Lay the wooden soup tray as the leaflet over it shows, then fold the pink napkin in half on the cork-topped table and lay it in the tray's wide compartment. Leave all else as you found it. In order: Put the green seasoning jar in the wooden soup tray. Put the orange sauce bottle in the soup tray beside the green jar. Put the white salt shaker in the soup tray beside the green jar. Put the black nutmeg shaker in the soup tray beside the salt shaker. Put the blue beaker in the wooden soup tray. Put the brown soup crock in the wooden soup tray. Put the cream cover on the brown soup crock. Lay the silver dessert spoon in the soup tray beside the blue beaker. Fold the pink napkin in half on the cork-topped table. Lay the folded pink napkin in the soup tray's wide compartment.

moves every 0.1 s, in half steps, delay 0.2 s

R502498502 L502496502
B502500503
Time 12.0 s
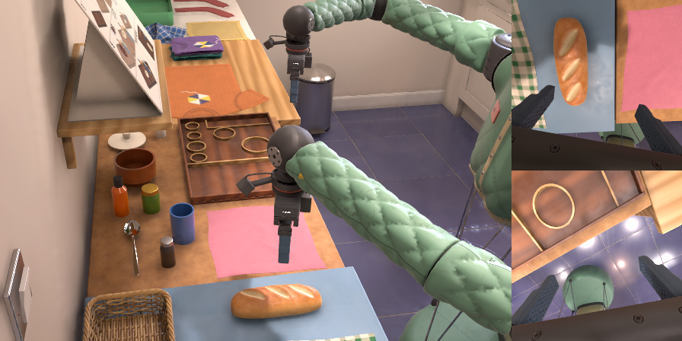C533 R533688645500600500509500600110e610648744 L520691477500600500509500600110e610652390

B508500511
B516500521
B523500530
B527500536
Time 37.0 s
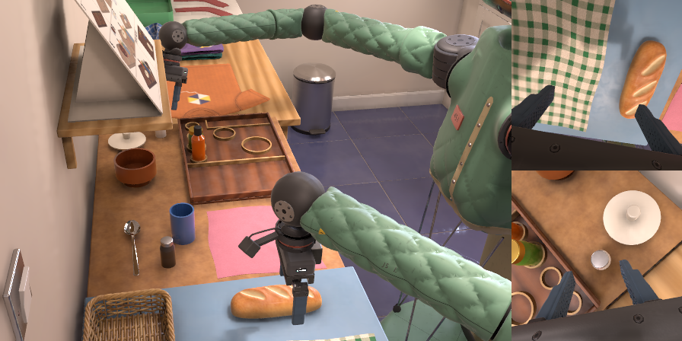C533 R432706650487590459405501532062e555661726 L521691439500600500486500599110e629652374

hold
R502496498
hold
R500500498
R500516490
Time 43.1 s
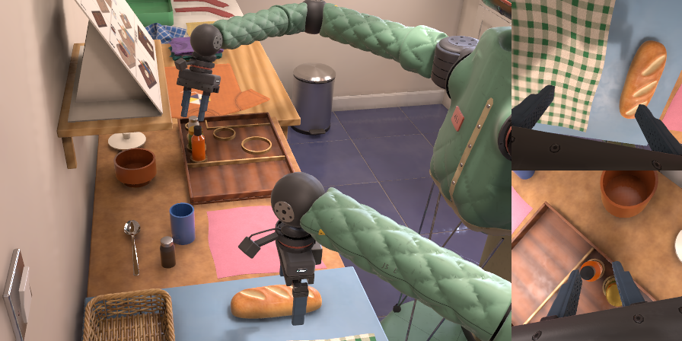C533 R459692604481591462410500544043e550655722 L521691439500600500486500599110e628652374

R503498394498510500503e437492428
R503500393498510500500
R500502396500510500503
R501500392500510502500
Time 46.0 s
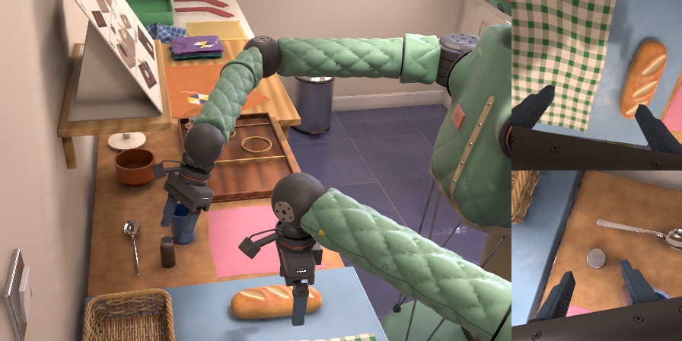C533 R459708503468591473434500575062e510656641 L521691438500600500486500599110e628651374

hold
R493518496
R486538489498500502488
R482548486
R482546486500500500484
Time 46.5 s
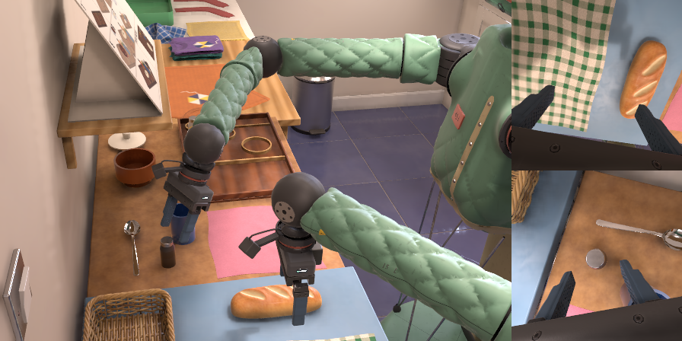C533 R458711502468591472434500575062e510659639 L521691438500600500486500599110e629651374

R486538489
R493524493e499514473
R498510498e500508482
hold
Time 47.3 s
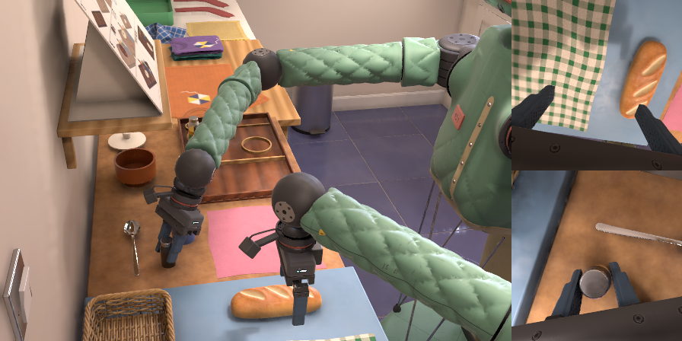C533 R454721499468591472434500575033e510663635 L521691438500600500486500599110e628651374

R502498502500500500494
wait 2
R499486504
R494474509
R481468525
R467470544500502500500
R456474569500504500500
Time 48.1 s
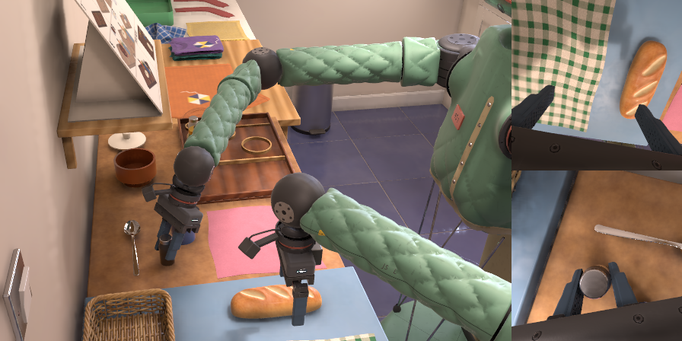C533 R452718500468591472434500575033e510662637 L521691438500600500486500599110e628651374

R452480586500506500500e507496548
R460486600e509498559
R475488605500504500500e511502566
R493494605500506500500e516504573
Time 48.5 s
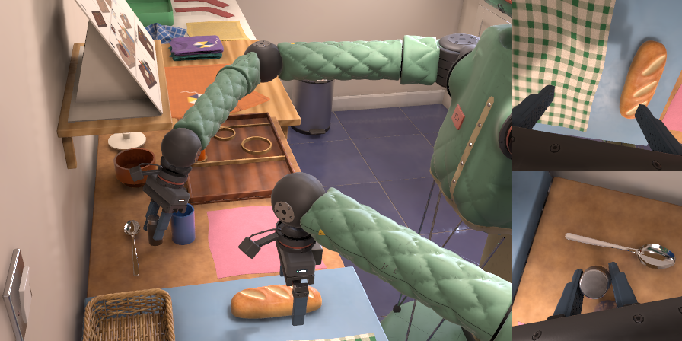C533 R442714516467591473437500577033e512660650 L521691439500600500486500599110e628651374

R505494605e520504575
R513494609500504500500e525508580
R517496607500504500500e527506579
R518496606500504500500e531502580
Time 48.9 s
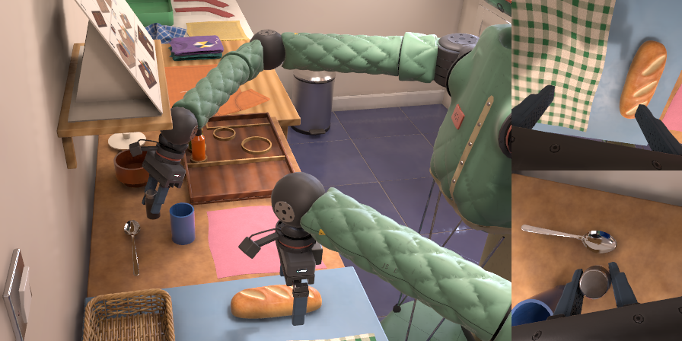C533 R441713539466591474439500579033e517659670 L521691438500600500486500599110e629650374

R518494604500504500500e534504576
R515492607500504500500e538502577
R513492607500504500500e537502569
R511492608500504498500e541502569
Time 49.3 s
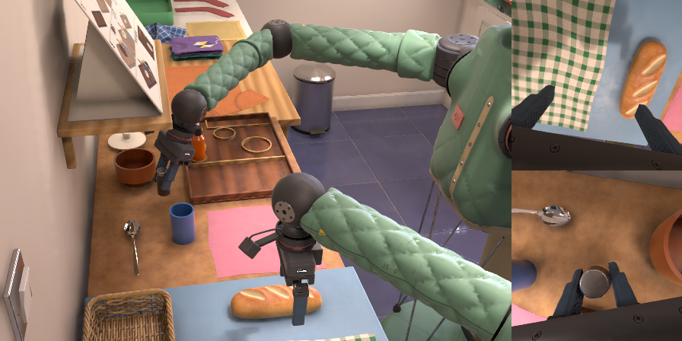C533 R445713562465590475442500581033e526659690 L521691438500600500486500599110e629651374

R507490609500504498500e542498566
R499490608500504500500e541502559
R495486605500504500500e543500558
R493486605500504500500e541496551
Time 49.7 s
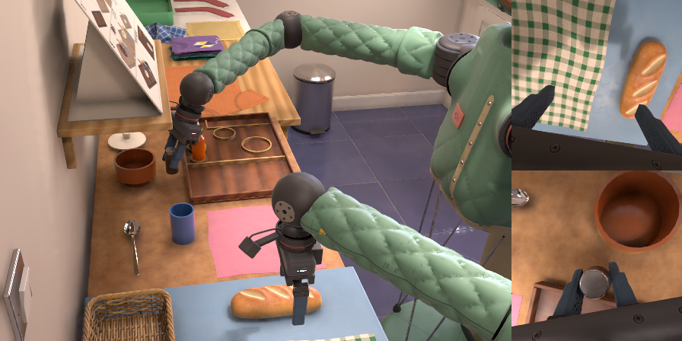C533 R446711586465591476444500583033e537658707 L521691439500600500486500599110e629651374

R489486606500504500500
R487486605500504500500
R487486607500504500500
R490488608500504500500e539498538
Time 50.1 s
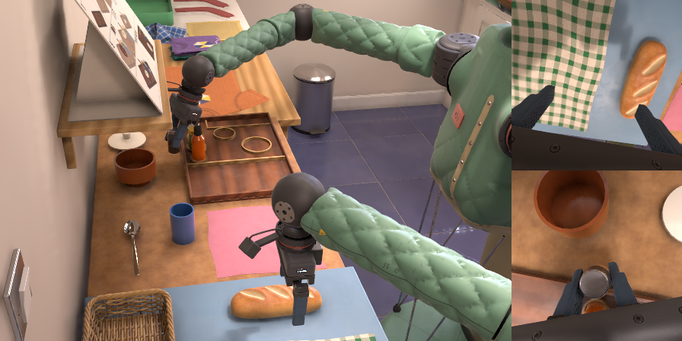C533 R444709609464591477447500585033e548657720 L521691438500600500486500599110e629651374

R490488610500506500500e541494539
R498490604500506500500e538496534
R506496603502506500500e542500535
R519502589500506500500
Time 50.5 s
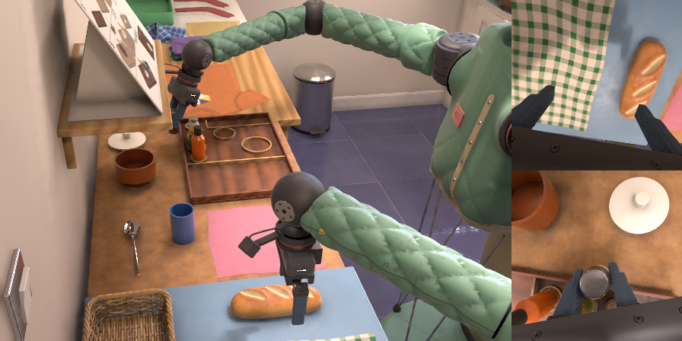C533 R441707633463591478450500587033e559656730 L521691439500600500486500599110e629652374

R533512572500506500500
R542522553
R544528537500504500500
R533532521500504500500
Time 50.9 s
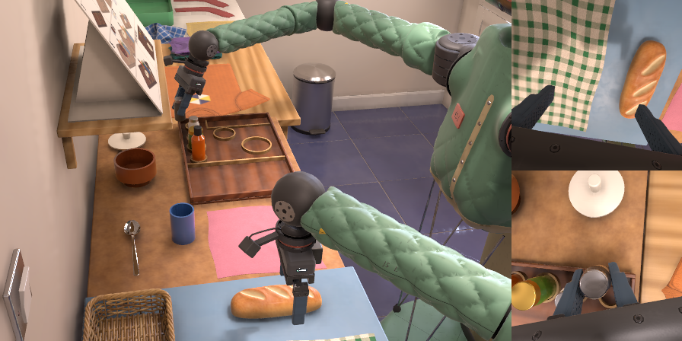C533 R446709651462591480454500589033e570656739 L521691439500600500486500599110e629651374

R517528507500504500500
R506516499
hold
hold
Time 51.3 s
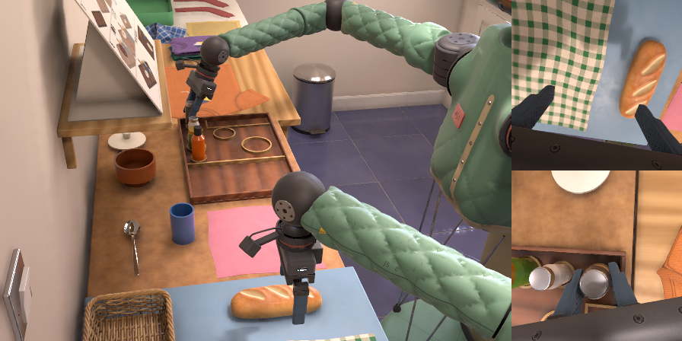C533 R452716655462591481456500590033e574658741 L521691439500600500486500599110e629651374

R504494501
hold
hold
R500498498
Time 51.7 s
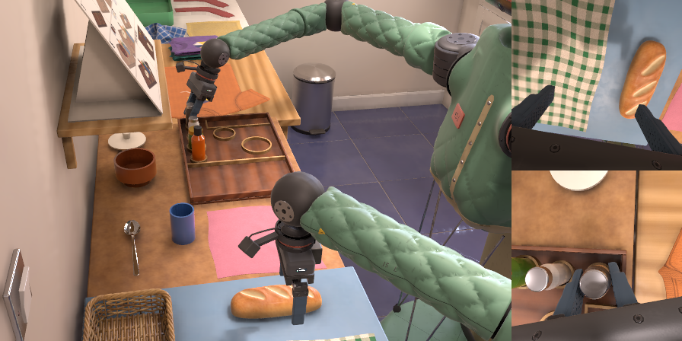C533 R452716656462591481456500590033e575658741 L521691439500600500486500599110e629651374

R501498496
hold
hold
hold
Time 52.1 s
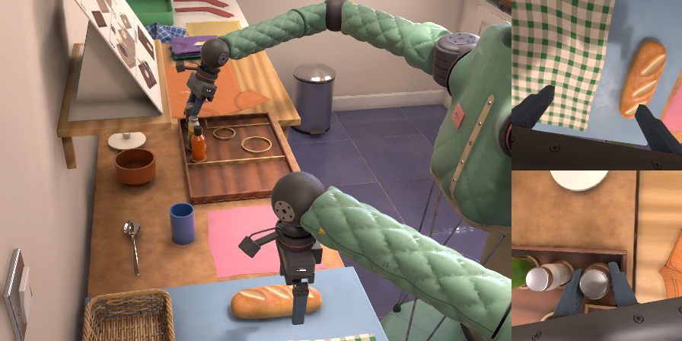C533 R451716655462591481456500590033e574658741 L521691439500600500486500599110e629651374

R504500501
R504504501
R504506501
R504506501
R504506501
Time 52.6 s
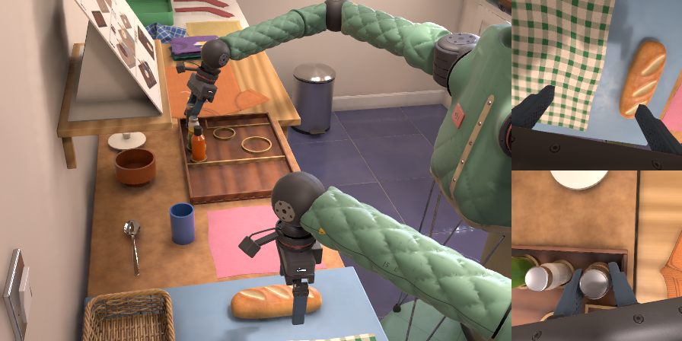C533 R452717655462591481456500590033e575658741 L521691439500600500486500599110e629651374

R504506501
R504504501
hold
R502498498500500500510
